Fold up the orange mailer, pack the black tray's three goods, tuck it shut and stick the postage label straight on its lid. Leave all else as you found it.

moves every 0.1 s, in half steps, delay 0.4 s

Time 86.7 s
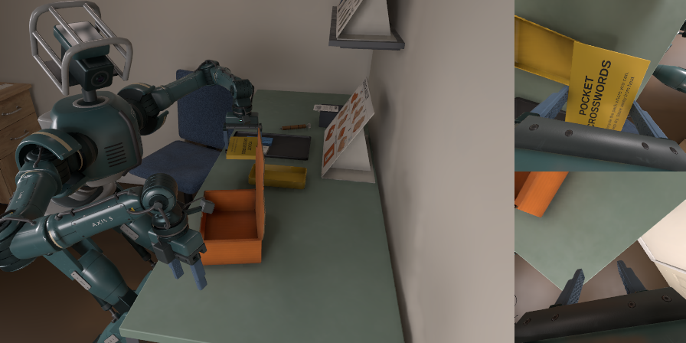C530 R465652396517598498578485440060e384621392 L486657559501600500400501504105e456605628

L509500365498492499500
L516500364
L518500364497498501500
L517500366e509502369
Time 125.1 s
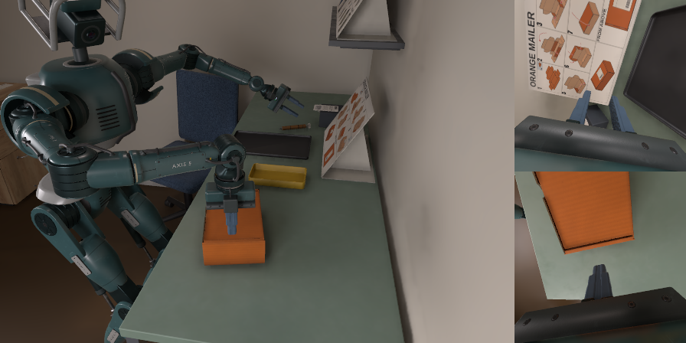C530 R485649434500600500600500506000e415592407 L547650636585550483451587509035e431595648

hold
hold
hold
hold
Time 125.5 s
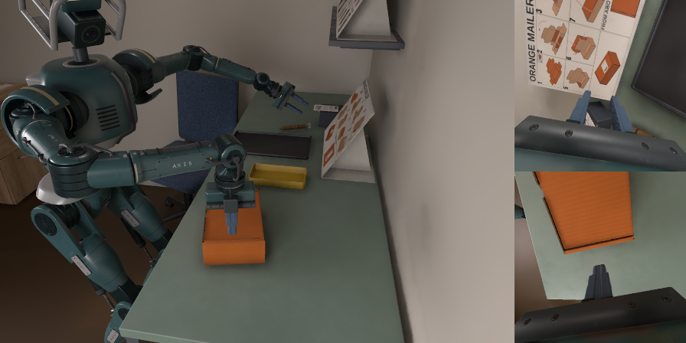C530 R485649434500600500600500506000e415592407 L552650642585550483451587510035e435596646

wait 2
B500503500
B499508500
R502500501 B498514500
B497519500
B497524500
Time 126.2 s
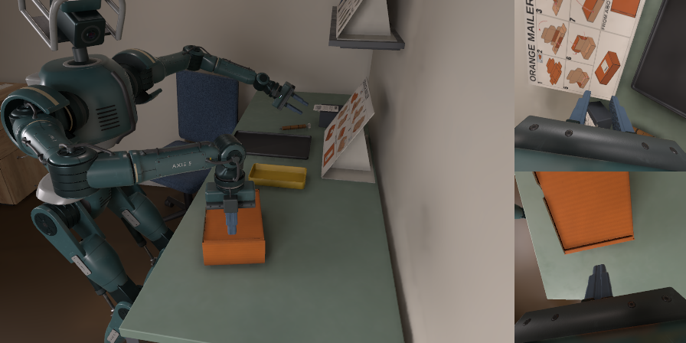C530 R485649434500600500600500506000e415592407 L552650642585550483451587510035e435596646

B497528500
B496532500
B495534500
B495536500
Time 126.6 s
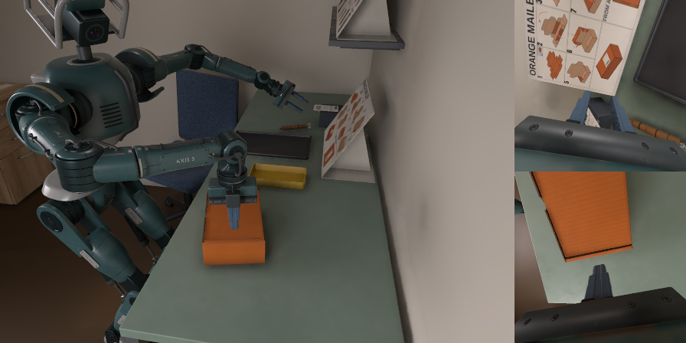C530 R486649440500600500600500506000e416592413 L553650648585550483451587510035e436596651

B496537500
B496538500
B495537500
B495535500
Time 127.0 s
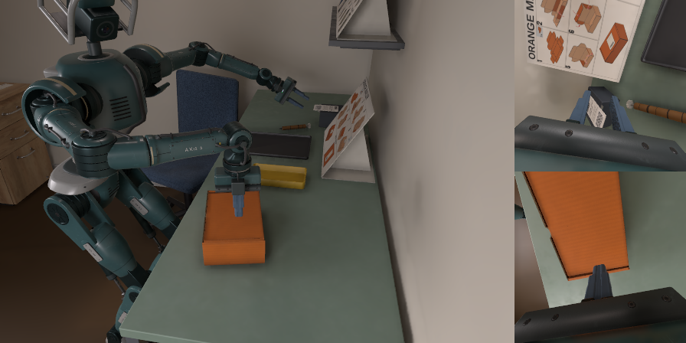C530 R489649454500600500600500506000e418592426 L555650662585550483451587510035e438596664

B496532500
B497529500
B497526500
B497521500
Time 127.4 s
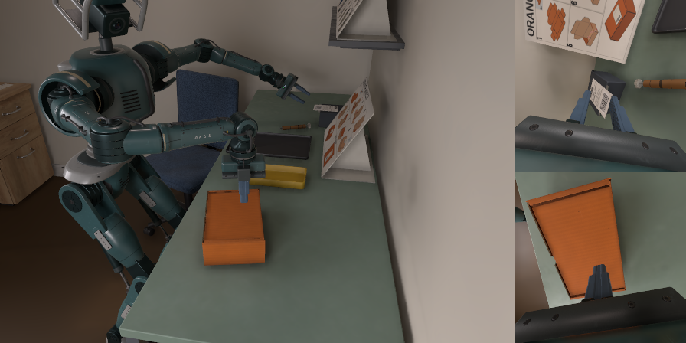C530 R492649469500600500600500506000e421592441 L558650677585550483451587510035e441596680

B498516500
B498511500
hold
hold
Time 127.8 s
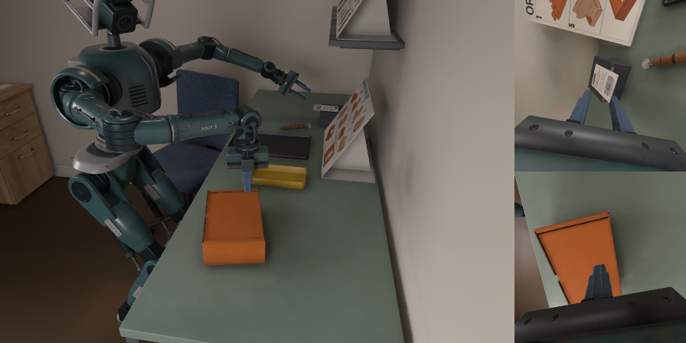C530 R494649481500600500600500506000e424592454 L560650689585550483451587510035e443596692

hold
hold
hold
hold
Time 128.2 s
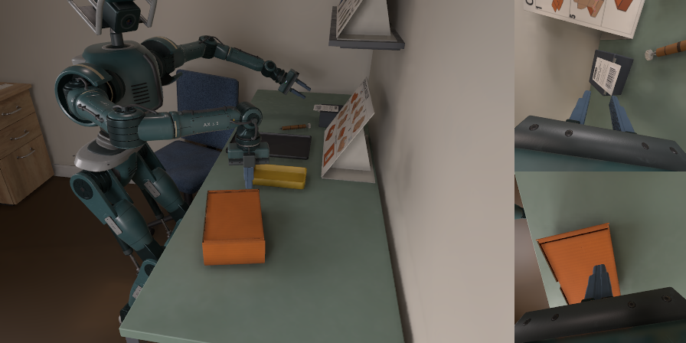C530 R494649485500600500600500506000e424592459 L561650693585550483451587510035e444596697

hold
L508524490500500500491
L518546482
L526558479e533538477
L530552480e532548476
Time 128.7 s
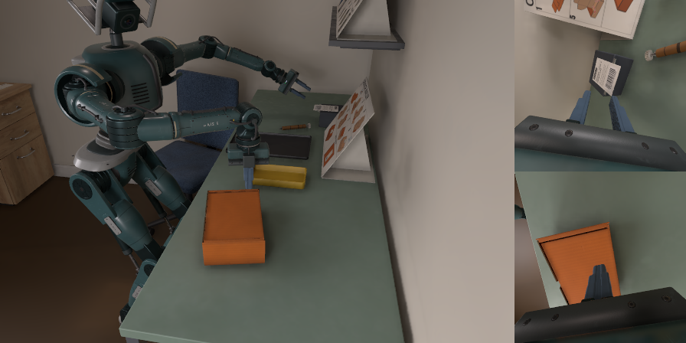C530 R494649485500600500600500506000e424592459 L561650693585550483451587510035e444596697

L533542483500502500500e536542472
L537522485e534532471
L532508490
L522500494
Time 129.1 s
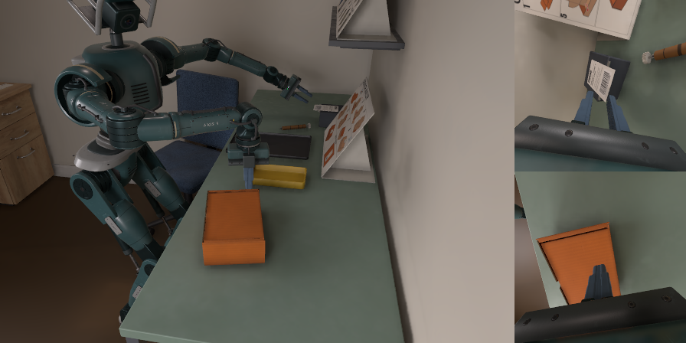C530 R494649485500600500600500506000e424592459 L564658690585550483451587510026e449600694

L512496498
hold
hold
L500500500500500500474
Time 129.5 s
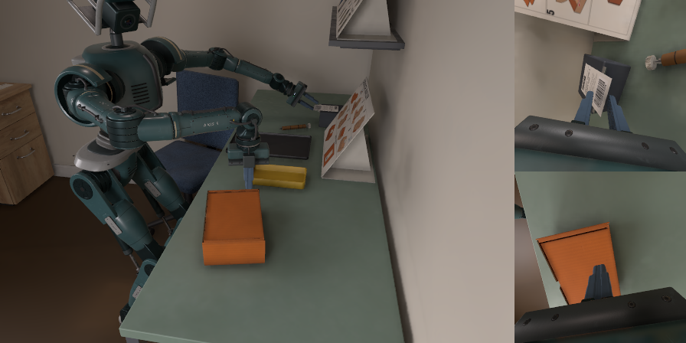C530 R494649485500600500600500506000e424592459 L571664687585550482451587510026e455607689

hold
hold
hold
hold
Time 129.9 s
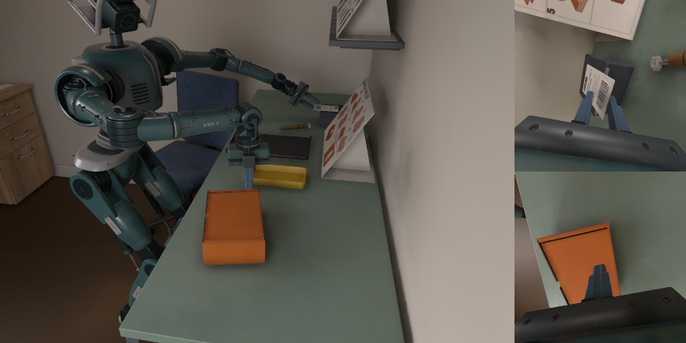C530 R494649485500600500600500506000e424592459 L572663686585550482451587510026e457608687

hold
hold
hold
L497490501
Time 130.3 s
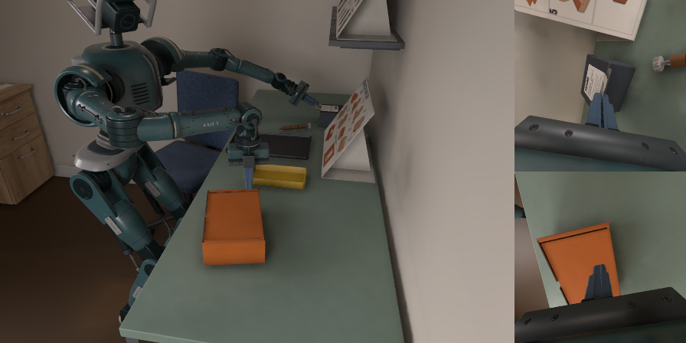C530 R494649485500600500600500506000e424592459 L573662686585549482452587510000e457607687

L496466500
L489432495
L479414489
L466430477
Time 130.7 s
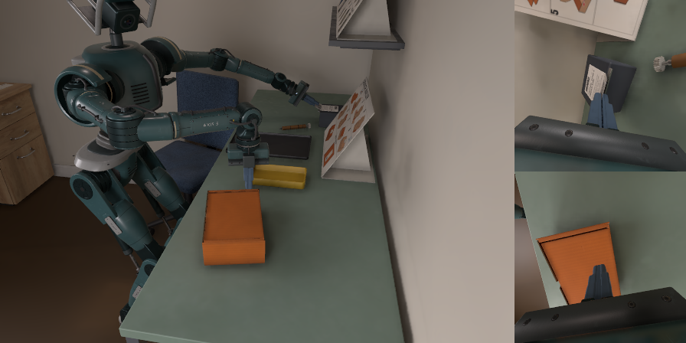C530 R494649485500600500600500506000e424592459 L573662686585549482452587510000e457608687

L456454466499498502500
L452466460
L449472455
L447484452
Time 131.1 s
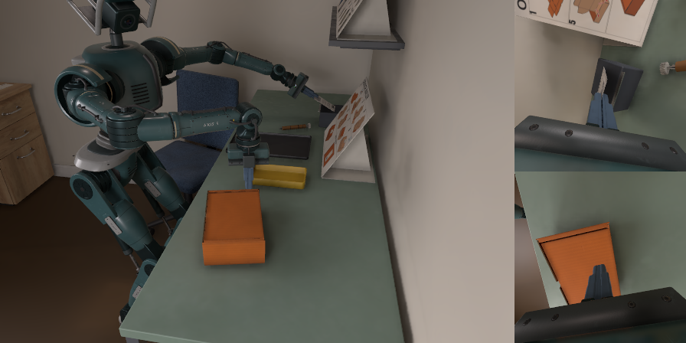C530 R494649485500600500600500506000e424592459 L571650685585550482451587511000e453599692

L445492451
L441496445
L432496424502498501500
L427494404501496503500
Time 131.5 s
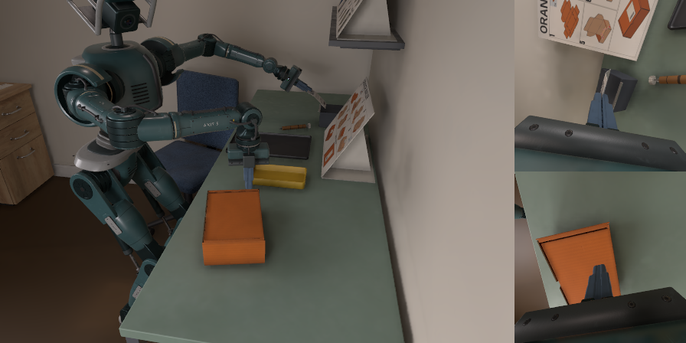C530 R494649485500600500600500506000e424592459 L561642677585550483451587510000e443594698

L433494390499494502500
L445498384499494502500
L454500377
L459500375499496502500
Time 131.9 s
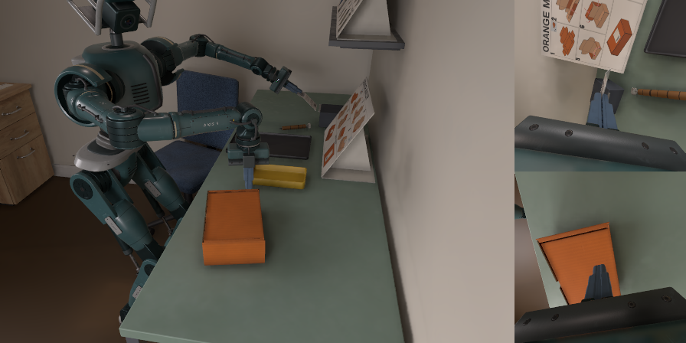C530 R494649485500600500600500506000e424592459 L548641665585551483450586510000e433595702

L459500375501496503500
L459500375501496503500
L459500375499496502500
L459502375499496502500
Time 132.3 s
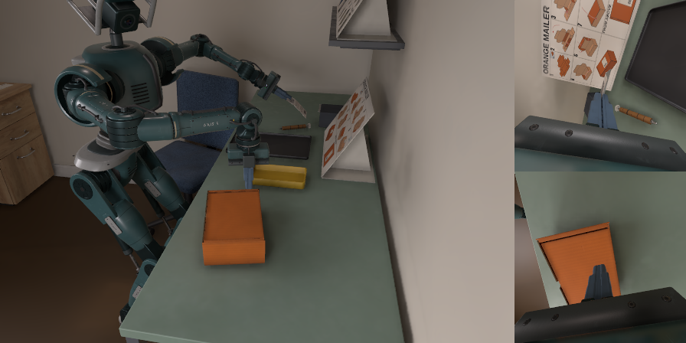C530 R494649485500600500600500506000e424592459 L535640640585552486449586508000e437595700

Re500502500 L459500375501496503500e612454387
L459500375500496504500e604452370
L461496375501496503500e588472363
L457504376500496504500e570502358
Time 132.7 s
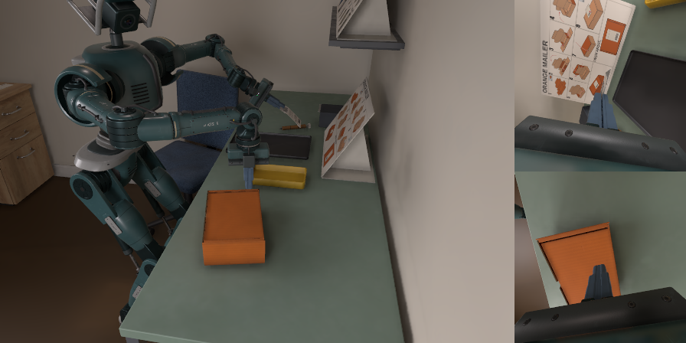C530 R494649485500600500600500506000e424592459 L526639614584553489448585507000e456593689

L457500374501496503500e557502355
L458500372501496503500e540506352
L458500372499496502500e523506351
L459500376499496502500
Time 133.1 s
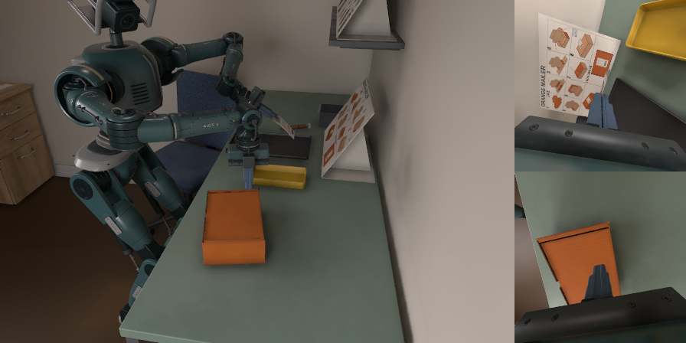C530 R494650485500600500600500506000e424593459 L517640587583555491446584505000e477587664

L461500382
L461500391501498503500
L468500406
L476498427499498502500
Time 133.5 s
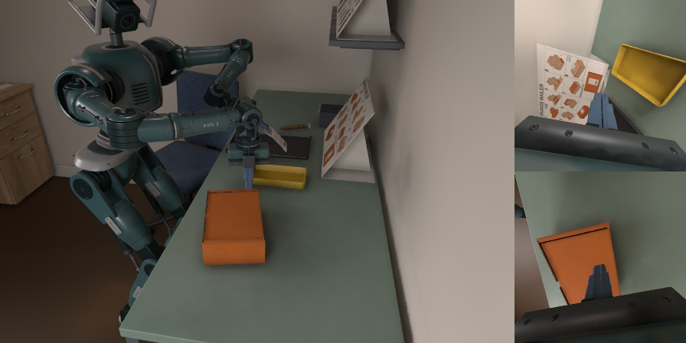C530 R494650485500600500600500506000e424592459 L508640561583556495444583504000e486588632

L488500462
L496500488
L500500500
hold
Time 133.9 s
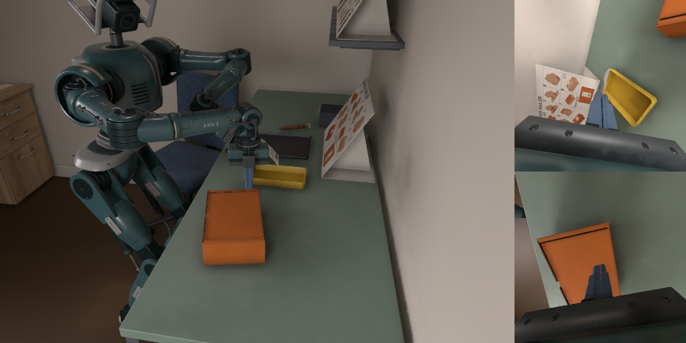C530 R494649485500600500600500506000e424592459 L500640538582557497443582503000e484591607

hold
B500497501
B499493501
B499488502
